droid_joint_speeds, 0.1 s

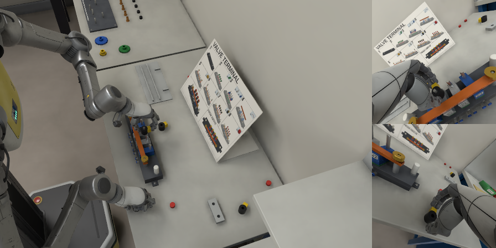R joints -4 46 -51 126 -12 -75 75, 406 -256 26, 0 -1 -100, 98 -19 0, 48, tips 13 19 134, 26 83 136, 7 83 135, -11 44 71. L joints 39 29 -77 116 5 -91 88, 515 23 89, 2 0 -100, -100 1 -2, 35, tips 14 -26 134, 26 -77 135, 7 -76 136, -11 -46 60. Torso joints 840. Base. Camera 380 -796 1221, 21 56 -80, 95 -32 2

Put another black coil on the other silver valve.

[0.00, 0.00, 0.00, 0.00, 0.00, 0.00, 0.00, 0.55, 0.005, 0.022, 0.000, 0.000, -0.020, 0.000, 0.000, -0.012, 0.000, 0.000, 0.000, 0.000, 0.00, 0.00, 0.00, 0.00, 0.00, 0.00, 0.00, 0.81, 0.000, 0.000, 0.000, 0.000, 0.000, 0.000, 0.000, 0.000, 0.000, 0.000, 0.000, 0.000, 0.000, 0.000, 0.000, 0.00]
